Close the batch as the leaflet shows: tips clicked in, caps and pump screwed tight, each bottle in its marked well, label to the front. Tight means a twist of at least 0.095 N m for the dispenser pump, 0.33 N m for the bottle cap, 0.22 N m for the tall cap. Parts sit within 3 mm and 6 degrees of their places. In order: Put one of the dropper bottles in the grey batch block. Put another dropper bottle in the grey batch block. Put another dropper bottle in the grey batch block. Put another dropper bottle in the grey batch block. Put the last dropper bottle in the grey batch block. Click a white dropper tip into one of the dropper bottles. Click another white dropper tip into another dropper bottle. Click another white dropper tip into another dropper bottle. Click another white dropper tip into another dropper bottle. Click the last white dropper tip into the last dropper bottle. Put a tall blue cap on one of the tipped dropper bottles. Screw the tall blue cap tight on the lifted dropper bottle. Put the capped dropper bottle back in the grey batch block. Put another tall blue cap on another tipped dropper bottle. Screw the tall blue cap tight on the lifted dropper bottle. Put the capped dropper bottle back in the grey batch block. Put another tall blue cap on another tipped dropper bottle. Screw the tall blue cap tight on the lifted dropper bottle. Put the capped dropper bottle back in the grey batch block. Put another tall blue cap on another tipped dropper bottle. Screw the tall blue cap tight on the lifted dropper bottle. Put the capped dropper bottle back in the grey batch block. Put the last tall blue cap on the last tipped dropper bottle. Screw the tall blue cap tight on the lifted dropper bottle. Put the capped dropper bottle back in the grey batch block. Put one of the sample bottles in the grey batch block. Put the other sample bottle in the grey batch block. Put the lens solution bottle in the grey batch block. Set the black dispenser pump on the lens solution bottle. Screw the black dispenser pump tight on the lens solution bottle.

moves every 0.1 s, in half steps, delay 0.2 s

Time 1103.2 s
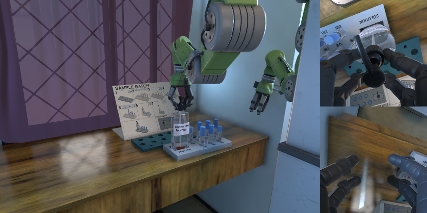C514 R619569517484598512438499421041t519471646i518529647m482529646r482471646e619529436 L518558487500600500401500486023t518519646i518480646m482494642r482506642e529510412

Lt500493498i500511497m500503499r500497499
Lt499500500i500501500m500500501r500500501
Lt500501500i500499500m500499500r500501500
Lt500502500i500499500m500499500r500501500
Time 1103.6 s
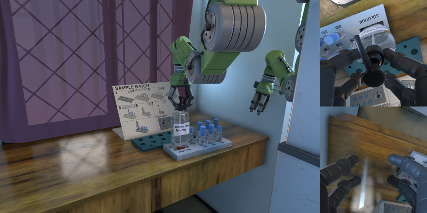C514 R619569517484598512438499421041t519471646i518529647m482529646r482471646e619529436 L518558487500600500401500486023t518519647i518480646m482494642r482506642e529510412

Lt500502499i500499499m500498499r500502499
Lt500503500i500498500m500497500r500503500
Lt500509500i500491500m500484502r500516502
Lt501510500i500486500m500480504r500520504
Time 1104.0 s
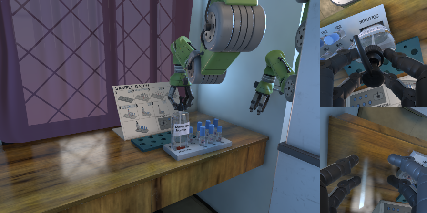C514 R619570517484598512438499421041t519471646i518529647m482529646r482471646e619529436 L518559487500600500401500486028t518522647i518478646m482492642r482508642e529510412

Lt501507500i500488500m500481503r500519503
Li500496500m500488502r500512502
Lt500501500i500502500
Lm500497501r500503501
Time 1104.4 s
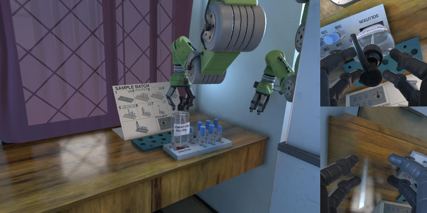C514 R619569517484598512438499421041t519471646i518529647m482529646r482471646e619529436 L518559487500600500401500486049t518531646i518466646m482475645r482525645e529510412

hold
hold
Lr500501500
hold
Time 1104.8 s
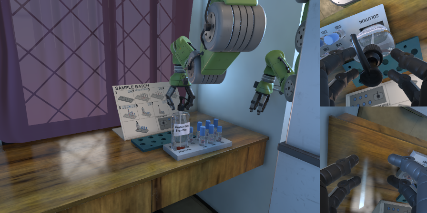C514 R619569517484598512438499421041t519471646i518529647m482529646r482471646e619529436 L518559487500600500401500486049t518532646i518468646m482469647r482531646e529510412

hold
hold
hold
hold
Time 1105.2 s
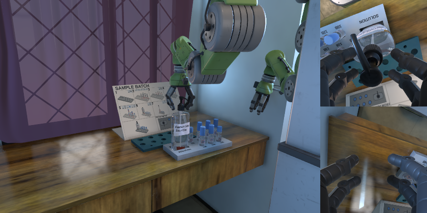C514 R619569517484598512438499421041t519471646i518529647m482529646r482471646e619529436 L518559487500600500401500486048t518532646i518468646m482468647r482532647e529510412

hold
hold
hold
hold
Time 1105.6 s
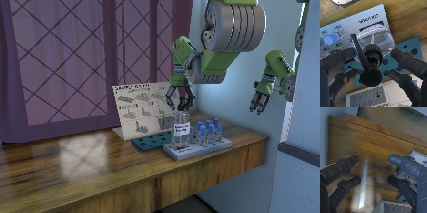C514 R619569517484598512438499421041t519471646i518529647m482529646r482471646e619529436 L518559487500600500401500486048t518532646i518468646m482468647r482532647e529510412

hold
hold
hold
hold
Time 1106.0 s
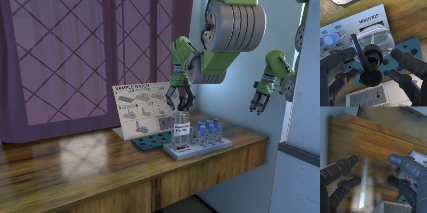C514 R619569517484598512438499421041t519471646i518529647m482529646r482471646e619529436 L518559487500600500401500486048t518532646i518468646m482468647r482532647e529510412

hold
L502498501
L504498505t500498500i500503500m500503500r500497500
L503498504t500492500i500508500m500508500r500492500
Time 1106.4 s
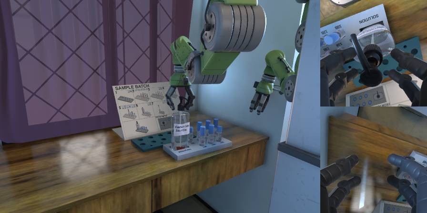C514 R619569517484598512438499421041t519471646i518529647m482529646r482471646e619529436 L518559487500600500401500486048t518532646i518468646m482468647r482532647e529510412

Lt500488500i500512500m500512500r500488500
Lt500488500i500512500m500512500r500488500
Lt500498499i500504499m500504499r500496499
Lt500493497i500511496m500511496r500489496
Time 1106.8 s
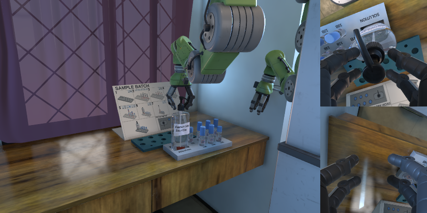C514 R619570517484598512438499421041t519471646i518529647m482529646r482471646e619529436 L519558488500600500401500486035t518525646i518474646m482475647r482526647e529510413

Lt500487495i500520492m500519492r500481492
Lt500482493i500525490m500523490r500477490
Lr500484493
L501494498t500482494i500525490r500489496
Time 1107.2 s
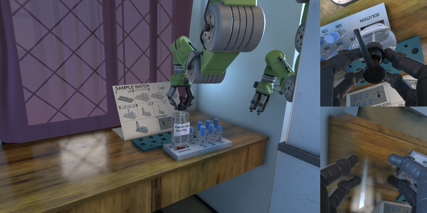C514 R619569517484598512438499421041t519471646i518529647m482529646r482471646e619529436 L519558488500600500401500486025t518520645i518480646m482488643r482513643e529510413

L501490498m500511496
L500490496
L499494493500502500500i500526489
L499500493
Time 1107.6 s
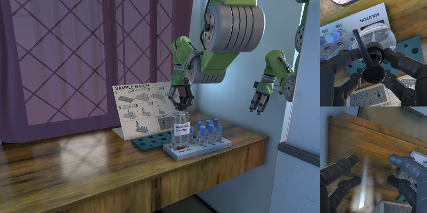C514 R619570517484598512438499421041t519471646i518529647m482529646r482471646e619529436 L519558488500600500401500486023t518519646i518480646m482494641r482506641e530510413

L500504496t500484493i500525490m500509495r500491495
Li500523491m500508496r500492496
Lt500485494i500522491m500507496
Lr500493496
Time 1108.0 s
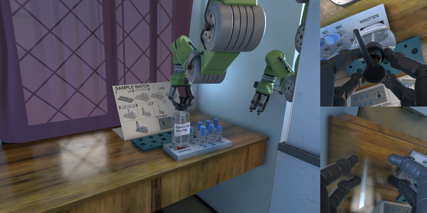C514 R619569517484598512438499421041t519471646i518529647m482529646r482471646e619529436 L519558487500600500401500487023t518519646i518480646m482495642r482506642e530510412

hold
hold
Li500523491m500508496r500492496
Lt500493497i500511496m500504498r500496498
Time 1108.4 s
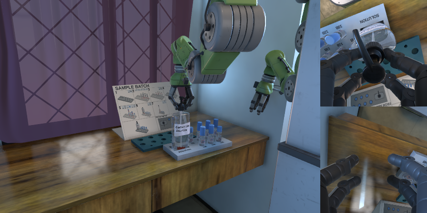C514 R619570517484598512438499421041t519471646i518529647m482529646r482471646e619529436 L519558487500600500401500487023t518519646i518480646m482494642r482506641e530510412

Lt500501500i500500501m500500501r500500501
Li500499500m500499500r500501500
L499500497t500501500i500498500m500498500r500502500
Lt500502500m500498500
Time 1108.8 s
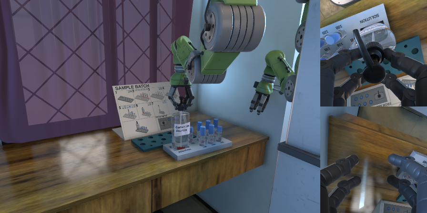C514 R619569517484598512438499421041t519471646i518529647m482529646r482471646e619529436 L519558487500600500401500487025t518520646i518479646m482494642r482507642e530510412

Lt500503500i500498500m500497500r500503500
Lt500509500i500491500m500484503r500515503
Lt500510500i500487500m500480504r500520504
Lt500507500i500489500m500481503r500519504
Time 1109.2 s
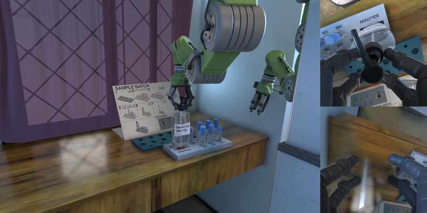C514 R619570517484598512438499421041t519471646i518529647m482529646r482471646e619529436 L519558487500600500401500487030t518522646i518476647m482492642r482509642e530510412

Lt500503500i500497500m500488502r500512502
Li500502500r500506501
Lm500497500
Lm500498500r500502500
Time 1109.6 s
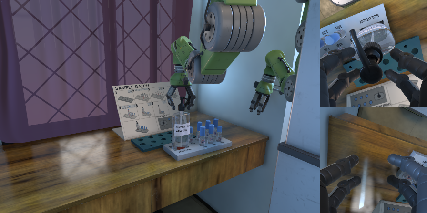C514 R619569517484598512438499421041t519471646i518529647m482529646r482471646e619529436 L519558487500600500401500487050t518531646i518465647m482472646r482529646e530510412

hold
Lr500501500
hold
hold
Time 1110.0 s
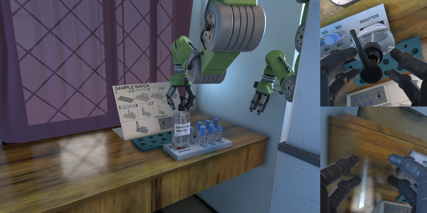C514 R619569517484598512438499421041t519471646i518529647m482529646r482471646e619529436 L519558487500600500401500487048t518532646i518468647m482469646r482532646e530510412

hold
hold
hold
hold
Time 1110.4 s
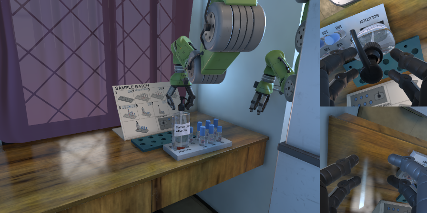C514 R619569517484598512438499421041t519471646i518529647m482529646r482471646e619529436 L519558487500600500401500487048t518532646i518468647m482468646r482532646e530510412

hold
hold
hold
hold
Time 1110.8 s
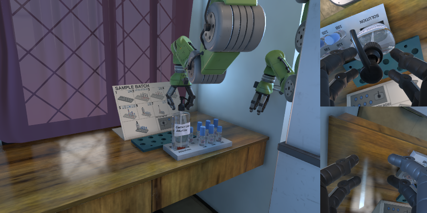C514 R619569517484598512438499421041t519471646i518529647m482529646r482471646e619529436 L519558487500600500401500487048t518532646i518468647m482468646r482532646e530510412

hold
hold
hold
hold
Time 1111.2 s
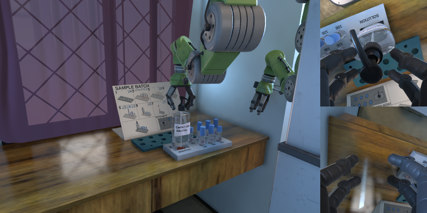C514 R619569517484598512438499421041t519471646i518529647m482529646r482471646e619529436 L519558487500600500401500487048t518532646i518468647m482468646r482532646e530510412

L503498499
L505498498t500498500i500503500m500502500r500498500
Lt500492500i500509500m500508500r500492500
Lt500488500i500512500m500511500r500488500
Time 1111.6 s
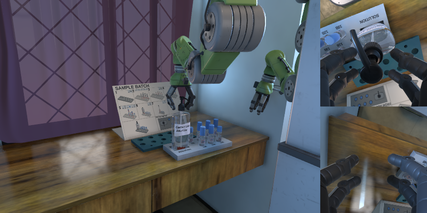C514 R619569517484598512438499421041t519471646i518529647m482529646r482471646e619529436 L519558487500600500401500487048t518532646i518468647m482468646r482532646e530510412

Lt500488500i500512500m500512500r500488500
Lt500498499i500504499m500503499r500497499
Lt500493498i500511497m500510497r500490497
Lt500487495i500520492m500518493r500482493
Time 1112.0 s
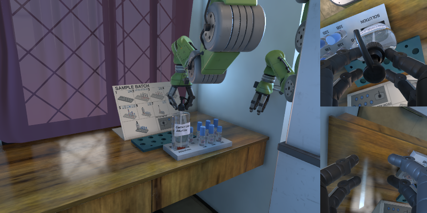C514 R619569517484598512438499421041t519471646i518529647m482529646r482471646e619529436 L519558487500600500401500487027t518521647i518478647m482478646r482522646e530510412

Lt500482493i500525489m500523490r500477490
Lm500517492r500484492
L499494497t500480493i500526489m500511496r500489496
L499490497
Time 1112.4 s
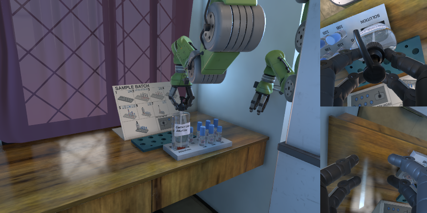C514 R619570517484598512438499421041t519471646i518529647m482529646r482471646e619529436 L519558487500600500401500487024t518520646i518480646m482494641r482506641e530510412

L498490499500502500500
L496496498500504500500t500482492i500527488
L496502498t500483493i500525490m500508496r500492496
L499504497t500485494i500523491m500506497r500494497
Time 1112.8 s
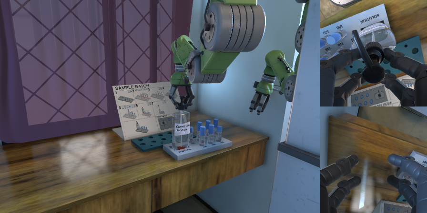C514 R619569517484598512438499421041t519471646i518529647m482529646r482471646e619529436 L519557487500600500401500487023t518519646i518480646m482494642r482506642e530509412

L501502498t500486495i500521492m500504498r500496498
Lt500487495i500520493m500503499r500497499
Lt500488495i500519493
Lm500503499r500497499
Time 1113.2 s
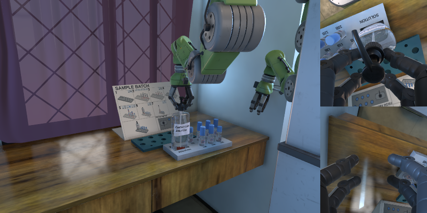C514 R619569517484598512438499421041t519471646i518529647m482529646r482471646e619529436 L519558487500600500401500488023t518519647i518480646m482494642r482506642e530510412

hold
hold
Lt500494498i500510497m500502499r500498499
Lt500500501i500501500m500501500r500499500
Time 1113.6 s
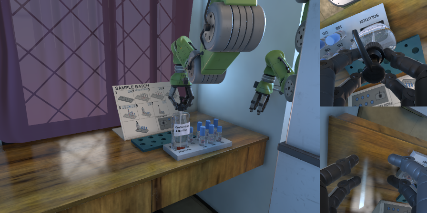C514 R619570517484598512438499421041t519471646i518529647m482529646r482471646e619529436 L519558487500600500401500488024t518519646i518480646m482494642r482506642e530510412

Lt500501500i500499500m500499500r500501500
Lt500501500i500498500m500498500r500502500
Lt500502499i500498500m500497500r500503500
L499500497t500502500i500497500m500497500r500503500
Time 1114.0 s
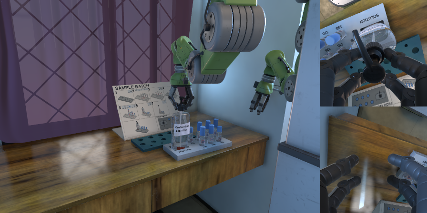C514 R619569517484598512438499421041t519471646i518529647m482529646r482471646e619529436 L519558487500600500401500488027t518521647i518479647m482493643r482507643e530510412

Lt500508500i500492500m500486503r500514503
Lt500510500i500490500m500480503r500520503
Lt500508500i500493500m500481503r500519503
hold
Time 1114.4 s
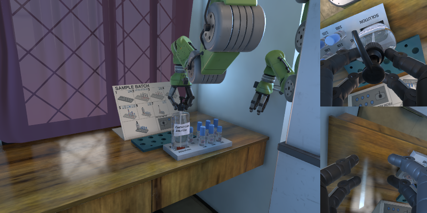C514 R619570517484598512438499421041t519471646i518529647m482529646r482471646e619529436 L519558487500600500401500488033t518524647i518475647m482488643r482512643e530510412

Lm500494501r500506501
Lm500497501r500503501
hold
hold
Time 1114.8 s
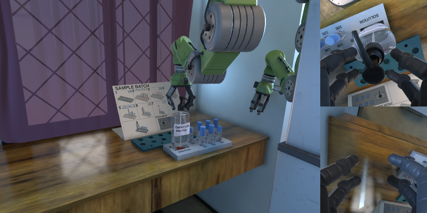C514 R619569517484598512438499421041t519471646i518529647m482529646r482471646e619529436 L519558487500600500401500488048t518532647i518468647m482470646r482530646e530510412

hold
hold
hold
hold
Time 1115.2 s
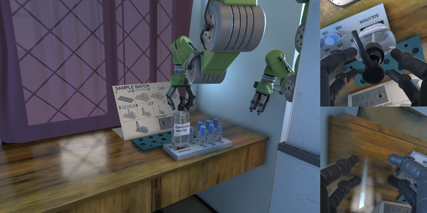C514 R619569517484598512438499421041t519471646i518529647m482529646r482471646e619529436 L519558487500600500401500488048t518532647i518468647m482469647r482532647e530510412

hold
hold
hold
hold
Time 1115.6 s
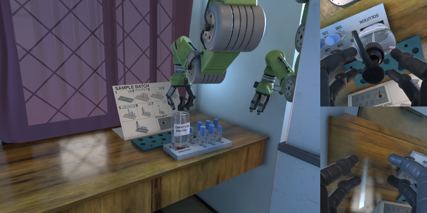C514 R619569517484598512438499421041t519471646i518529647m482529646r482471646e619529436 L519558487500600500401500488048t518532647i518468647m482468647r482532647e530510412

hold
hold
hold
hold
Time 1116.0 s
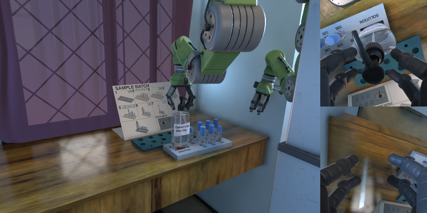C514 R619569517484598512438499421041t519471646i518529647m482529646r482471646e619529436 L519558487500600500401500488048t518532647i518468647m482468647r482532647e530510412

L499484497
L499468497
L501454498
L499450497500502500500
